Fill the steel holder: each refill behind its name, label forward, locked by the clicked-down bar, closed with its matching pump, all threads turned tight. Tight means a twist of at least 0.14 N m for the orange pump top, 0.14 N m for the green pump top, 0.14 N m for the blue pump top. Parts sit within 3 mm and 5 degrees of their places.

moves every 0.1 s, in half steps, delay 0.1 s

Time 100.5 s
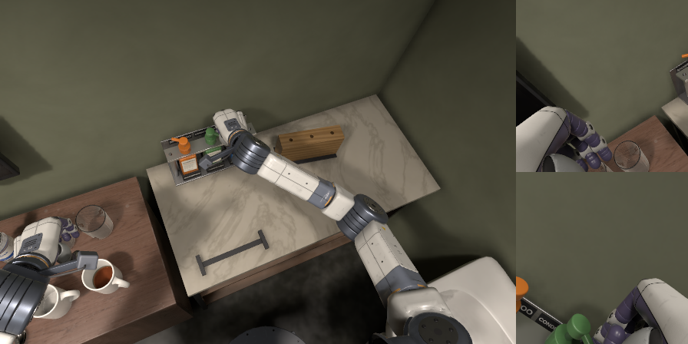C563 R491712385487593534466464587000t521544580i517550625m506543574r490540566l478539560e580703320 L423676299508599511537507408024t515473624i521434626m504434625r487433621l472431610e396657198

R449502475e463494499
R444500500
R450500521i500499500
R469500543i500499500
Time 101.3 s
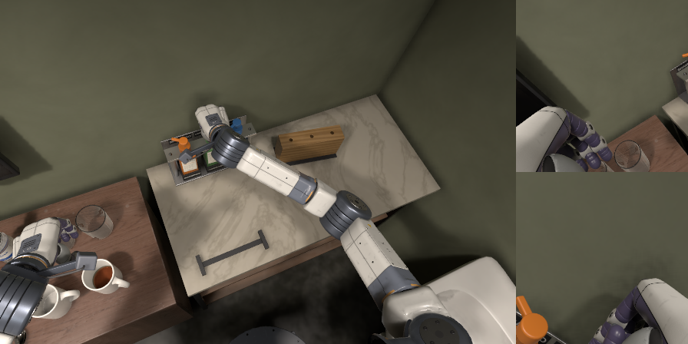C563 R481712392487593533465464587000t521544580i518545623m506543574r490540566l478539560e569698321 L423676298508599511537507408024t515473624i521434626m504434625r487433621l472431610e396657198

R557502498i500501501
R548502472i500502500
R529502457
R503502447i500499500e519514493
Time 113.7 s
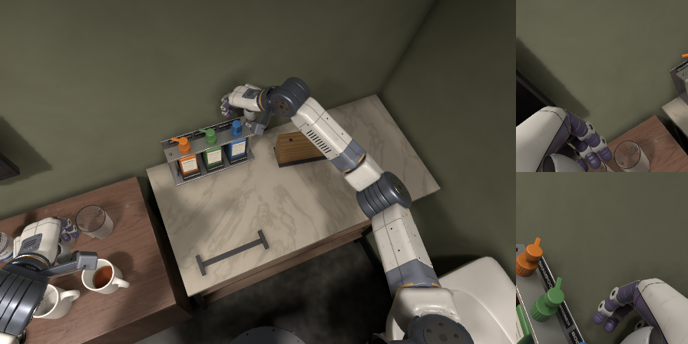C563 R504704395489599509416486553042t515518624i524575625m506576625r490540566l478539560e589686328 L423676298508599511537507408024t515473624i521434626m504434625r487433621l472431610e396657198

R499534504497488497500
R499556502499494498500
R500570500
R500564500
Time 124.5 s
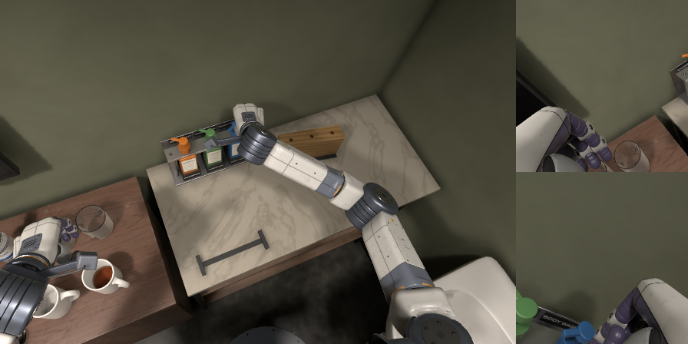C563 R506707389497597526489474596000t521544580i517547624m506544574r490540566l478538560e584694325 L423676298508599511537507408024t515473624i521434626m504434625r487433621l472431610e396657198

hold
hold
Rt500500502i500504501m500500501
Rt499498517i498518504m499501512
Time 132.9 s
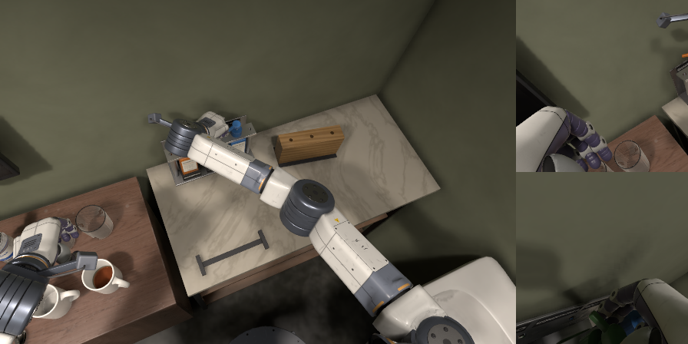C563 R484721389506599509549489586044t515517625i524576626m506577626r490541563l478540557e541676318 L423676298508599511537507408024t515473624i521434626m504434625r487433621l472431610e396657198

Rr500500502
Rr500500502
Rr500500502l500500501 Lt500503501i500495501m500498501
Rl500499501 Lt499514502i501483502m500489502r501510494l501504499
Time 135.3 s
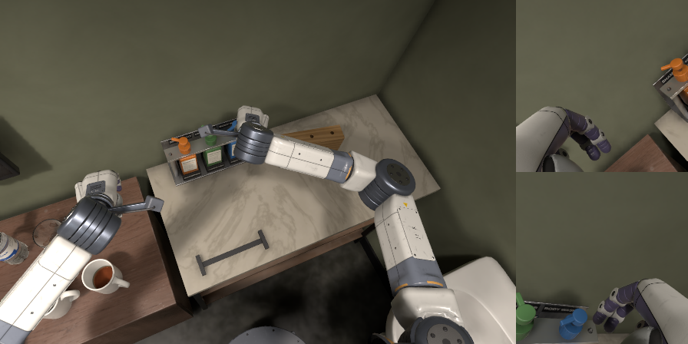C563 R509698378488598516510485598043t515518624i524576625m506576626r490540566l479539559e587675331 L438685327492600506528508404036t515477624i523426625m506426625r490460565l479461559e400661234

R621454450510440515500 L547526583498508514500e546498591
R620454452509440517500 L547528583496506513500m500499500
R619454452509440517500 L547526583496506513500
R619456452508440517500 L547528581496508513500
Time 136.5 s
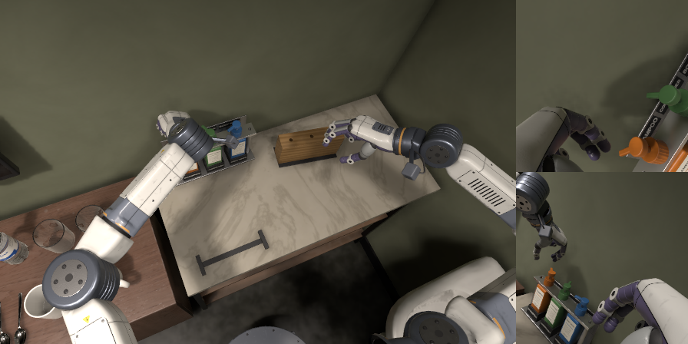C563 R562676355453588502432463563043t515518624i524576625m506576626r490540566l479539559e661657285 L464702375466594500512505401043t515482624i523424625m506424625r490460566l479461559e436662279

R500500500500500500500 L516560530
L502570507501502502500
L498570499
L498556499
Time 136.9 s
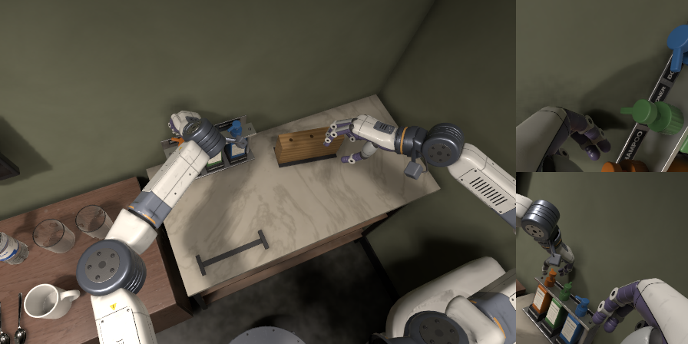C563 R562676355453588502432463563043t515518624i524576625m506576626r490540566l479539559e662656285 L467713381462592500510505401043t515482624i523424625m506424625r490460566l479461559e447667284

L500540500
L502522501
hold
hold
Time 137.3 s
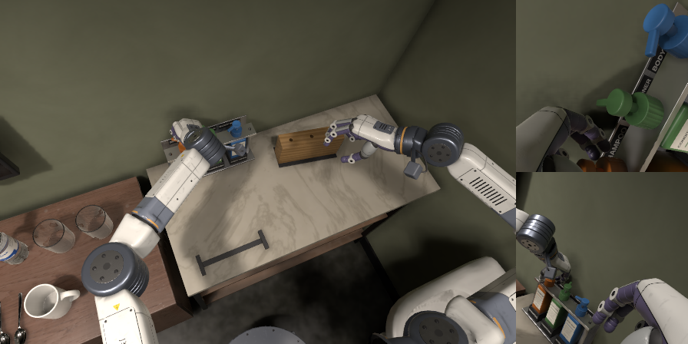C563 R562676355453588502432463563043t515518624i524576625m506576626r490540566l479539559e662656285 L467720381462592501510505401043t515482624i523424625m506424625r490460566l479461559e447671283

Lt500499500i500501500m500501500
Lt500495500i500504500m500505500
hold
Li500504500m500505500
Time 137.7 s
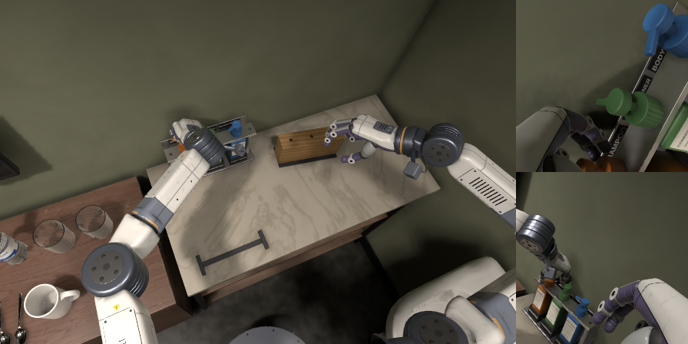C563 R562676355453588502432463563043t515518624i524576625m506576626r490540566l479539559e662656285 L467720381462593501510505401038t515480624i523426625m506427625r490460566l479461559e447671283

Lt500496500i500504500m500505500
Li500504500m500505500
Lt500497500i500504500m500499500
Lt500501500i500504500m500499500
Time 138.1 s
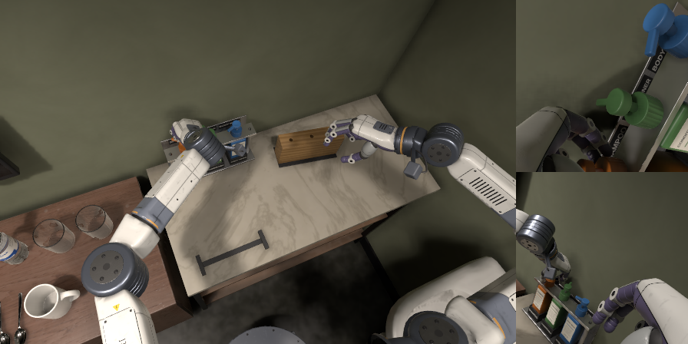C563 R562676355453588502432463563043t515518624i524576625m506576626r490540566l479539559e661656285 L467720381462593501510505401031t515477624i523431625m506431626r490460566l479461559e447671283

Li500504500
Lt500494499i500502500m500505499r500500499
Lt501486497i499505499m500508498r500500497l500500497
Lt501488498i499504499m500506498l501500497
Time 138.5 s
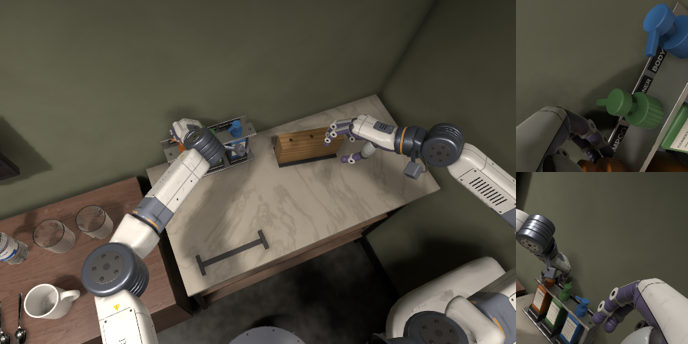C563 R562676355453588502432462563043t515518624i524576625m506576626r490540566l479539559e661656285 L467720381462593501510505401029t515476624i524433626m506431625r490460566l479461559e447671283

Lt501488497i499506498m500507498r500500497
L500500500500506500500t501486497i499507498m500508498r500500497l501499498e491492495
L499500498500516500500t501485496m500508497l500500498
L499500498500532500500t501484496i499508498m499509497r500500497l500500498
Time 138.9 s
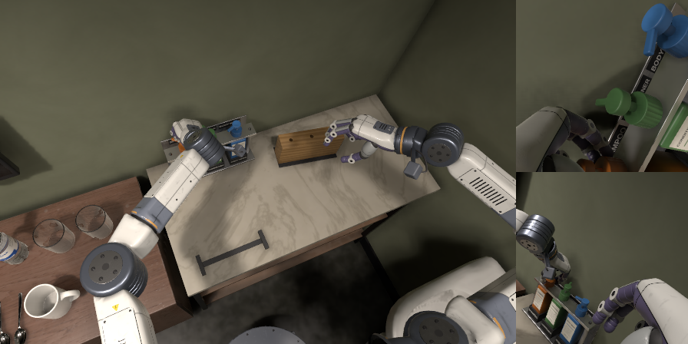C563 R562676355453588502432462563043t515518624i524576625m506576626r490540566l479539559e661656285 L467720381462593502508505400027t515475624i523433625m507432625r490460562l479460556e447671283

L499500496500548500500r500500497l500500498
L499500496500556500500l500499498
L497500495501558498500m500509497r500499497l500499498
L499502496501558498500t498485496l500499498
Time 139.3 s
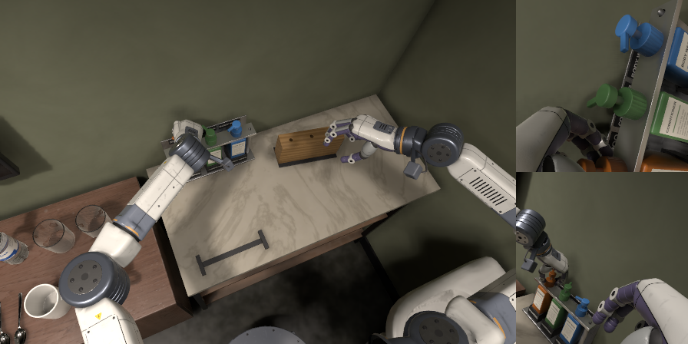C563 R562676355453588502432462563043t515518624i524576625m506576626r490540566l479539559e662656285 L467720380464592513476505403027t517474624i523433625m505432625r490460559l479460553e439671279

L499502496500560500500t498483495i499510497m500510496
L499502498500556500500t497480495i499512497m500511496r499499499l500499499
L499502498501552498500t497478493i499513496m501512495l500499499
L499502498501548498500t496479493m501512495
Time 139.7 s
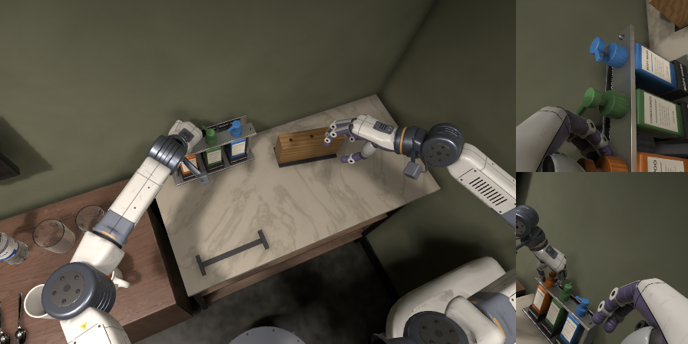C563 R562676355453588502432462563043t515518624i524576625m506576626r490540566l479539559e662656285 L467720380472593526441505419026t519473624i523433625m505433625r490459557l478459552e432672275

L499502498500546500500t495479493r500499499
L499502498500540500500t493479493
L498502501500532500500
L498502501500522500500
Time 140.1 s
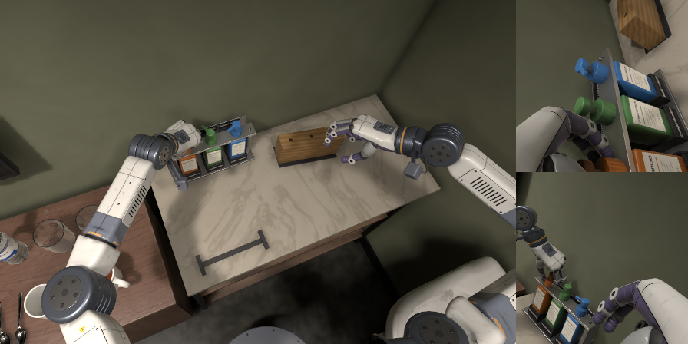C563 R562676355453588502432462563043t515518624i524576625m506576626r490540566l479539559e662656285 L467720380481593532421505439024t520472623i524434625m506432626r490458556l478458551e432674274

Lt491480494i499510497r500499500
hold
Lt488480494m500513494
hold
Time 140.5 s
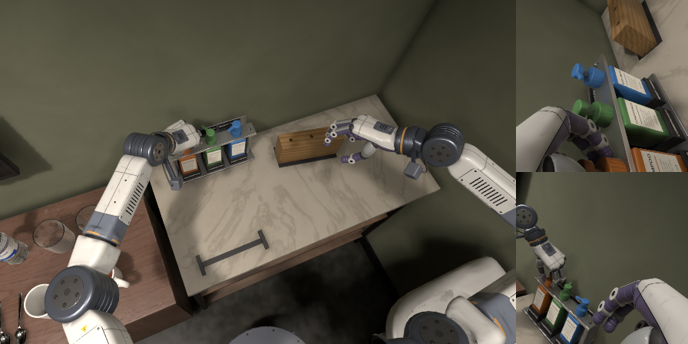C563 R562676355453588502432462563043t515518624i524576625m506576626r490540566l479539559e662656285 L467720380483593533417505444024t521472623i524434625m506433626r490457556l478458551e433675274

Lt494487496i499507498m500509496
L499502502t497496499i500502499m501503499
L499500502t500501500i500498500m500499500e498494499
Lt500503500i500496500m500496500
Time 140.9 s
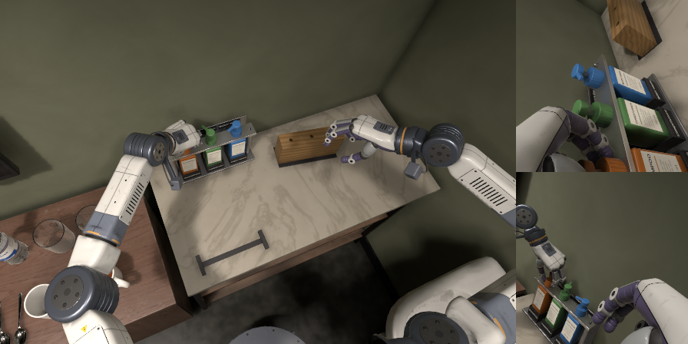C563 R562676355453588502432462563043t515518624i524576625m506576626r490540566l479539559e662656285 L467720380483593533417505444025t522473623i524433625m505432626r490457556l478458551e433675274

Lt499505500i500494500m500493500
Lt495509500i500493500m501492499r500500503l500500503
Lt493510501m501495500r500502506l501502505
Lt495505501r500501504l501503505
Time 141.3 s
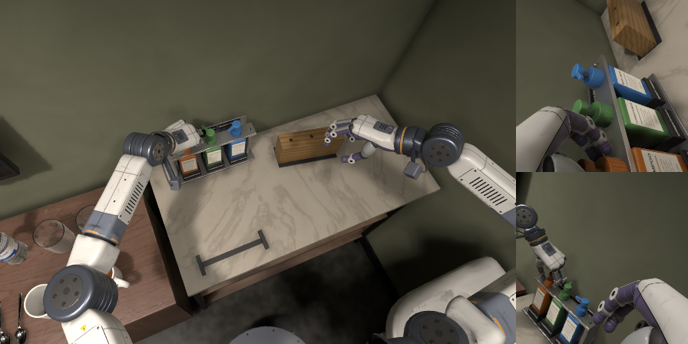C563 R562676355453588502432463563043t515518624i524576625m506576626r490540566l479539559e662656285 L467720380483593534417505445042t518481624i524426625m506424625r490457559l478459553e432674274

L500500500t497501501r500502505l501502505
Lm500501500r500501504l500500503
Li500499501r500502503l500500502
Lr500500502l500500502
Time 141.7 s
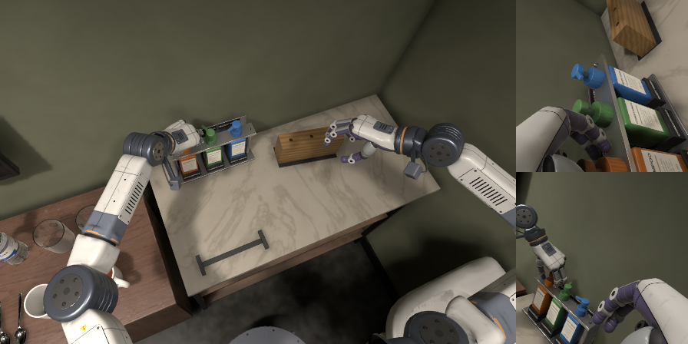C563 R562676355453588502432463563043t515518624i524576625m506576626r490540566l479539559e662656285 L467720380483593534417505445043t515483625i524425625m506424626r490459564l479460558e432674274

Lr500500502
hold
R493504504501500498500 L500494500
R482508511501502496500 L500484500
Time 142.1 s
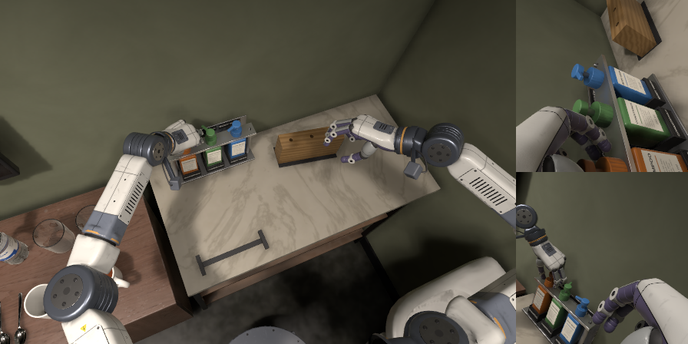C563 R562676355453588502432463563043t515518624i524576625m506576626r490540566l479539559e662656285 L467720380483593534417505445043t515482625i524424626m506424626r490460566l479461560e432674274

R461518526500502492500 L500464500
R438528542501502488500 L500444500
R417538557501502484500 L490434485499496496500
R404542563501504482500 L473438459500488487500
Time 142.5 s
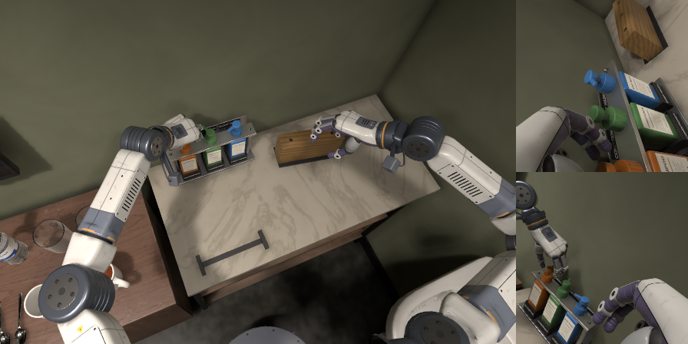C563 R553680361459591503431466564043t515518624i524576625m506576626r490540566l479539559e656662294 L467712380483593534417505445043t515482625i524424626m506424626r490460566l479461560e432671274

R397542566504504480500e398542599 L454446428499480481500e416484431
R393542564504504480500e390530591 L444452406499476475500e406490410
R395542565504504480500e384522581 L441456395498474472500e410494396
R397546568504506480500e379516571 L440460393496474470500e417500386
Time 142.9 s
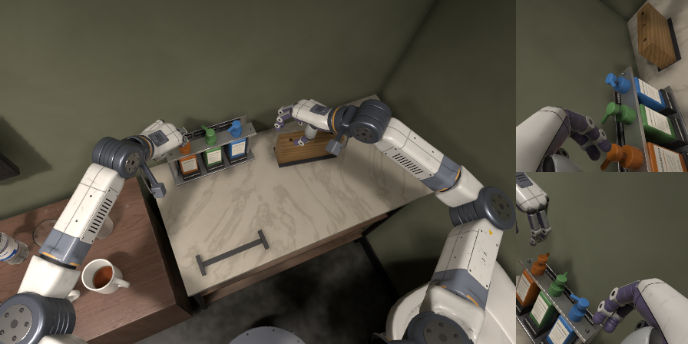C563 R534689374471596504428475565043t515518624i524576625m506576626r490540566l479539559e636672314 L458701365491594532427515434043t515482625i524424626m506424626r490460566l479461560e417668262

R398548570504506478500 L440460393496472470500e430496385
R399548568504504478500 L439462395496472470500e439494380
R402546563504504480500 L441462395496474470500e450490379
R407548560503504482500 L440460393496474470500
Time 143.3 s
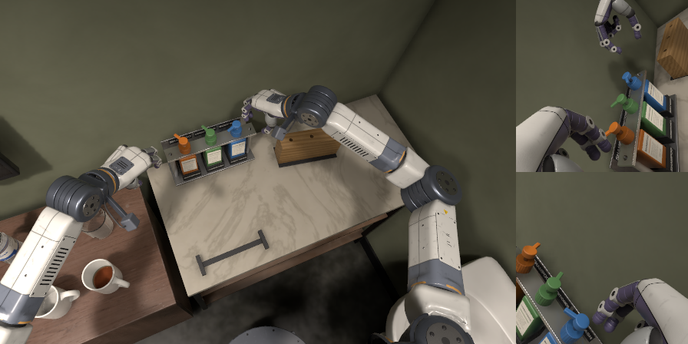C563 R512700390487599506427486567043t515518624i524576625m506576626r490540566l479539559e605674329 L446692341507595530447528420043t515482625i524424626m506424626r490460566l479461560e400666233

R433556545502502486500 L440460393496474470500
R468568522 L441460395496472470500
R496574507 L442458393496472470500
R506568502 L446460394498474472500
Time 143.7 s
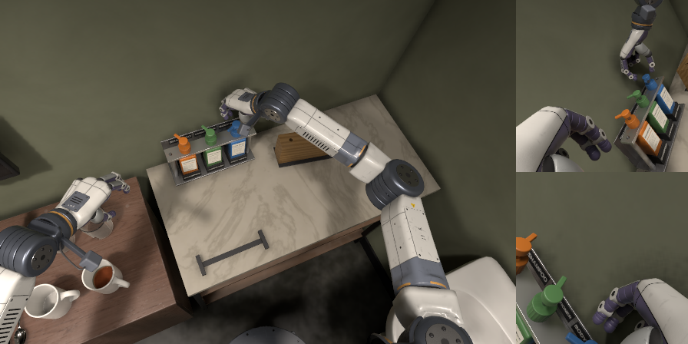C563 R502711395493600507427490568043t515518624i524576625m506576626r490540566l479539559e592676331 L435685323519593530467535412043t515482625i524424626m506424626r490460566l479461560e396664213

R504554501 L445462398498474472500
R500536500 L448466408497478474500
R498520499 L457472427498482479500
L471482450498488487500
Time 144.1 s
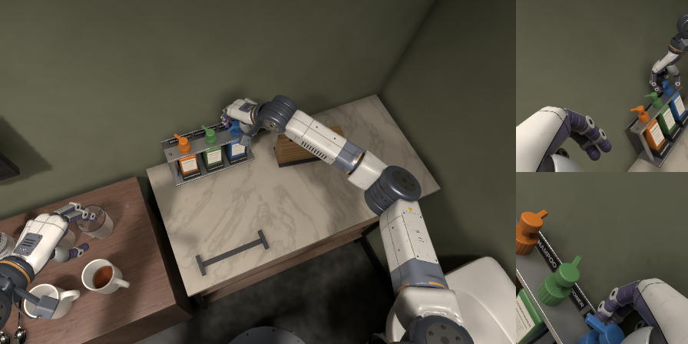C563 R503720395493599507427490568043t515518624i524576625m506576626r490540566l479539559e592681330 L425677303530589534490538408043t515482625i524424626m506424626r490460566l479461560e397659187

L486492475498494493500
hold
L498500499
hold
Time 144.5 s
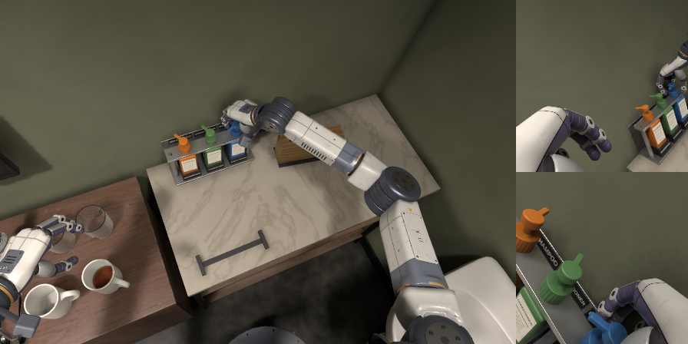C563 R503721395493599507427490568043t515518624i524576625m506576626r490540566l479539559e592681329 L423676298533588534495538407043t515482625i524424626m506424626r490460566l479461560e400656179

hold
Rt500505500i500495500m500494500
hold
Ri500495500m500494500
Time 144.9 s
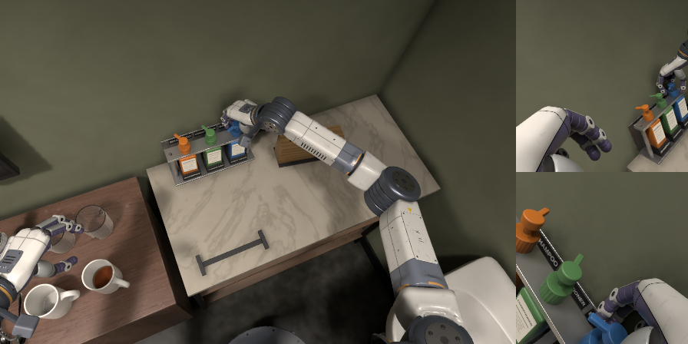C563 R503721395493599507427490568038t515520624i524573625m506573626r490540566l479539559e592681329 L423676298533588534495537407043t515482625i524424626m506424626r490460566l479461560e400656179

Rt500504500i500495500m500494500
Rt500504500i500495500m500494500
Ri500495500m500499499
Rt500499500i500494500
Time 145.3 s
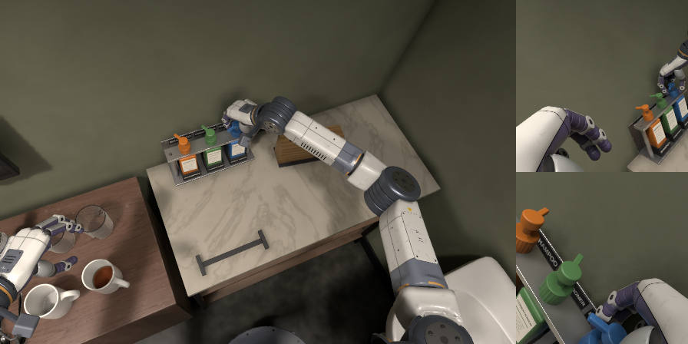C563 R503721395493599507427490568029t515523624i524568626m506568626r490540566l479539559e592681330 L422676298533588534495537407043t515482625i524424626m506424626r490460566l479461560e400656179

Rt501506499i500497499m500495498
Rt501515496i499494498m500490497r500500498l500501498
Rt502520495i498493497m500490497r500500497l501500497
R502500501500502500500l501501497
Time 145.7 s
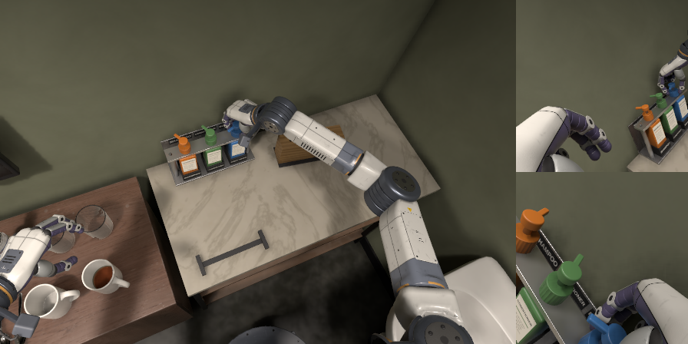C563 R503721395493599507427490568027t515524624i524566625m506567625r490540565l478539558e592681330 L422676298533588534495537407043t515482625i524424626m506424626r490460566l479461560e400656179

R500500500500510500500t501517496r500500497l501501497
R500500500500520500500m500490497r500500497
R498500499502534501500l500500498
R500500500502544501500r500500497l500500498e489500501
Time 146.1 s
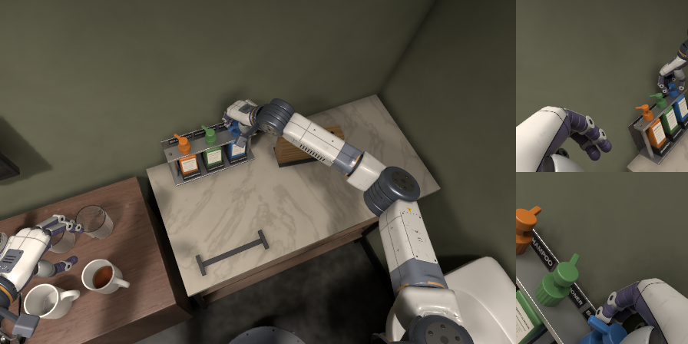C563 R503721395493599508434490574027t513525624i523565625m506567625r490540561l479540555e592681329 L423676298533588534495537407043t515482625i524424626m506424626r490460566l479461560e400656179

R500502500500550500500t505520495i499492498m499488496l500500498
R499502502500550500500t507522494i499491498m499486495r500501497l500501498
R499502502500546500500t510524493m499485494l500501498
R499500502500540500500t512524493m499485494r500501498
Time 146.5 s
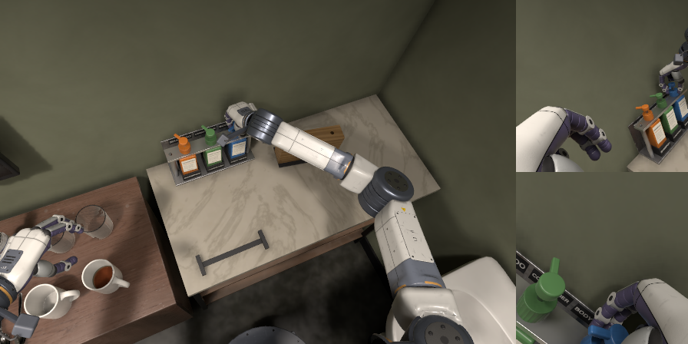C563 R503721396496599510461489591025t508525624i524564625m506568626r490540558l479541553e589682330 L422676298533588534495537407043t515482625i524424626m506424626r490460566l479461560e400656179

R501500502500530500500t514524493
R502500501500522500500t516524493r499501499l500501499
hold
Rt517524493m499484494r500501499
